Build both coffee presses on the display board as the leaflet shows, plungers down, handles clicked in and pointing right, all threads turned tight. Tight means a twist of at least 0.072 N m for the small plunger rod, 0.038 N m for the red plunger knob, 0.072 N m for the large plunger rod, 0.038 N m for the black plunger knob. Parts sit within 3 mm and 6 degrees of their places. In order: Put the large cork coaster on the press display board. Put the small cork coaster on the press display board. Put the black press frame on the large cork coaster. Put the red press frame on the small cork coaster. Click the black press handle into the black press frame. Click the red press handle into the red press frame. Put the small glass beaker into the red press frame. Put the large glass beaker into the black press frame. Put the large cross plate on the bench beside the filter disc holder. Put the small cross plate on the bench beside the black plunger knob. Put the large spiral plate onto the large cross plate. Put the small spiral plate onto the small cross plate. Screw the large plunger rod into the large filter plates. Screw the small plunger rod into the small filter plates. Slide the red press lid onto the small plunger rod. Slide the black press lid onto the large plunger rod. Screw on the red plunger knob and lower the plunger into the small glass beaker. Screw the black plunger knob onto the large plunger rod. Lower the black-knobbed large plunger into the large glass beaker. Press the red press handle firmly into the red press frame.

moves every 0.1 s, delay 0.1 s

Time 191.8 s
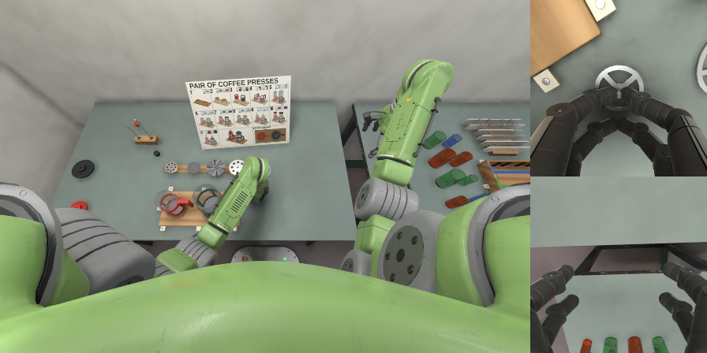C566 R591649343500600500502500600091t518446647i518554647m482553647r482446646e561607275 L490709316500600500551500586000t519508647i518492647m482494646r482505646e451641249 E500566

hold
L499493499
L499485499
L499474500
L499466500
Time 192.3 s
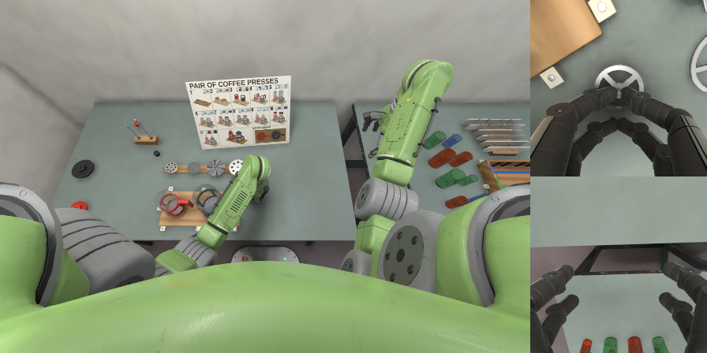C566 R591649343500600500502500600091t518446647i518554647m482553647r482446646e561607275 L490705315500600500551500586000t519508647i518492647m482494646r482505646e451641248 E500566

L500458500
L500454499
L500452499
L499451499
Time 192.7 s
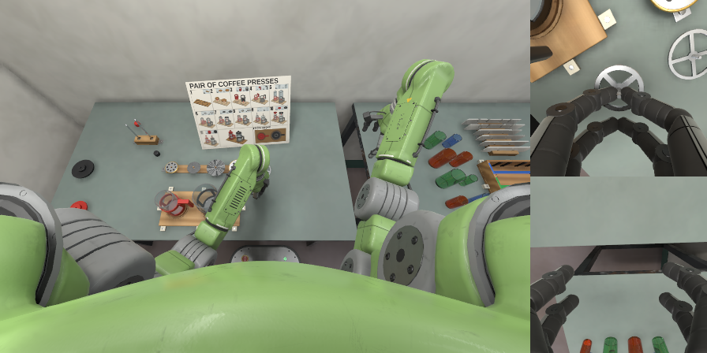C566 R591649343500600500502500600091t518446647i518554647m482553647r482446646e561607275 L490688316501600501551499586000t519508647i518492647m482494646r482505646e451638249 E500566

L499452499
L500452500
L500458499
L500467499
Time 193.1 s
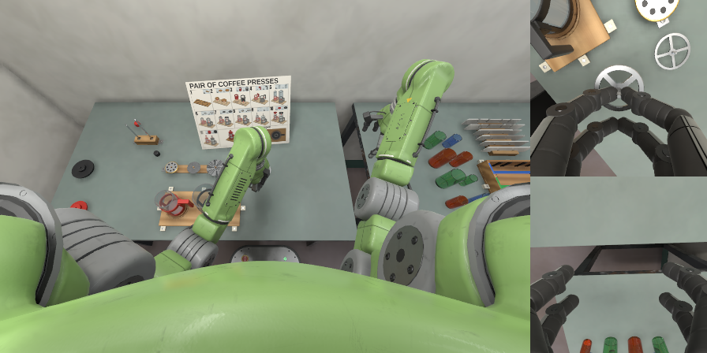C566 R591649343500600500502500600091t518446647i518554647m482553647r482446646e561607275 L490668316501600501551499586000t519508647i518492647m482494646r482505646e453632252 E500566

L499481499
hold
hold
hold
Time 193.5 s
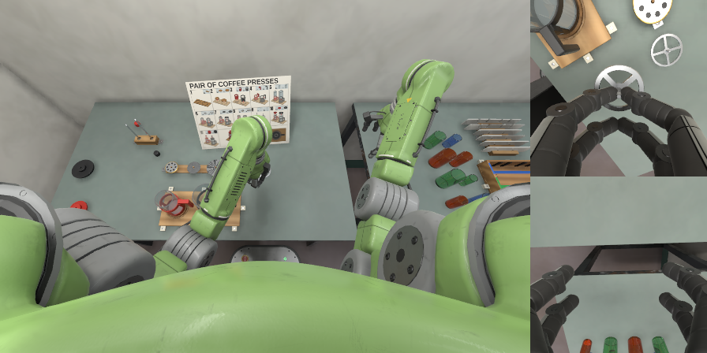C566 R591649344500600500502500600091t518446647i518554647m482553647r482446646e561607276 L490661316501600500551500586000t519508647i518492647m482494646r482505646e454626253 E500566

hold
B500501500
B501507500
B503519499
L497499499500500500500 B505533499
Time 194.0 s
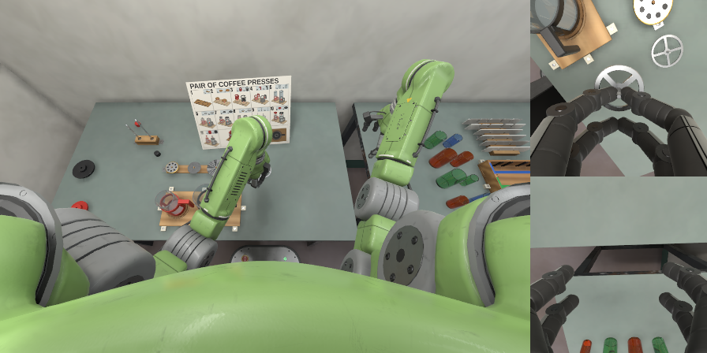C566 R590649344500600500502500600091t518446647i518554647m482553647r482446646e560607276 L489661316500600500551500586000t519508647i518492647m482494646r482505646e453626253 E500566

L494500500 B507545499
R492497500 B508554499
B509561498
B509562498
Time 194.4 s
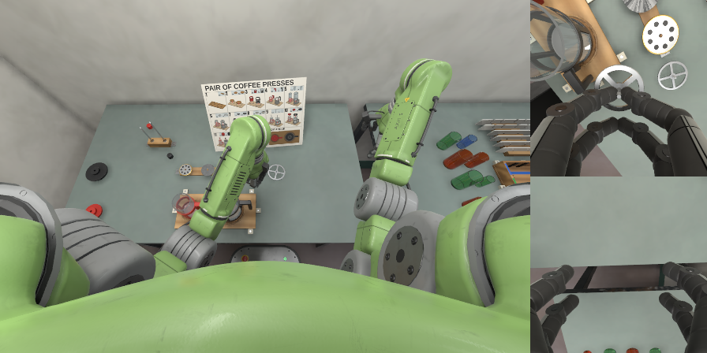C566 R589649344500600500502500600091t518446647i518554647m482553647r482446646e562607275 L489662316500600500551500586000t519508647i518492647m482494646r482505646e455626253 E500566

B509560498
B508554498
B507546499
B505535499
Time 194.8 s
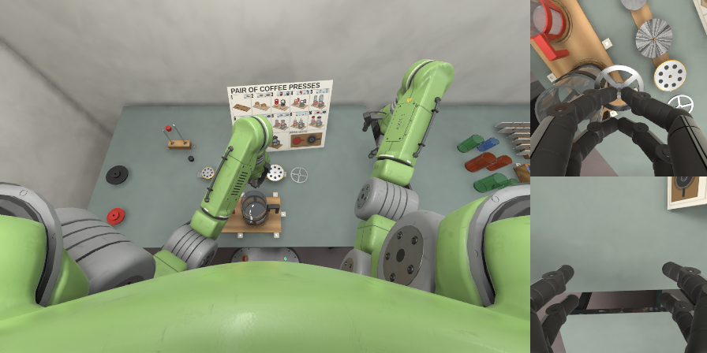C566 R591649343500600500502500600091t518446647i518554647m482553647r482446646e565607275 L491662316501600500551500586000t519508647i518492647m482494646r482505646e458626253 E500566

B503521500
hold
hold
hold
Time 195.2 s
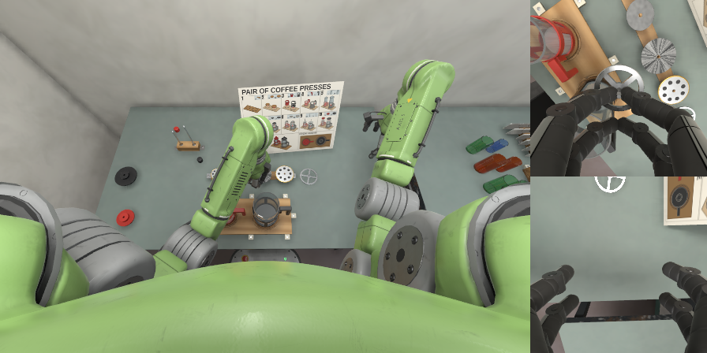C566 R592649343501600500502500600091t518446647i518554647m482553647r482446646e563607275 L492662315501600500551500586000t519508647i518492647m482494646r482505646e456626253 E500566

hold
hold
hold
hold
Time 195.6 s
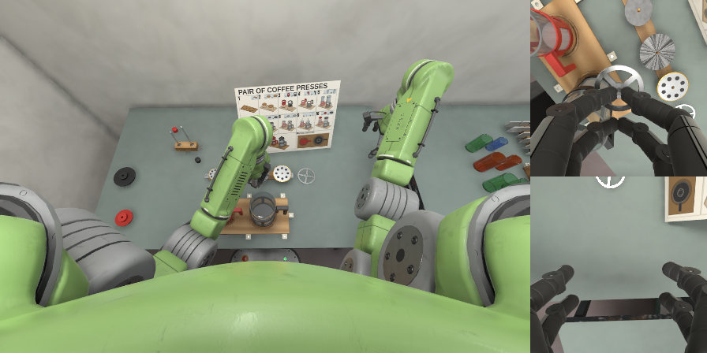C566 R590649344500600500502500600091t518446647i518554647m482553647r482446646e560607276 L490661316500600500551500586000t519508647i518492647m482494646r482505646e453626253 E500566

hold
hold
hold
R490505498500490500500 L490506506
